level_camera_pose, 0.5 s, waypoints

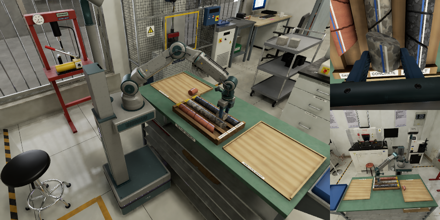R 364 769 962, 0 100 0, 80 0 61, 49. Base. Camera 886, -1 60 80, 100 1 0
R591692491500600500580500561049 B500500500

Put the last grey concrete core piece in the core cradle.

R593692477500600500580500559038
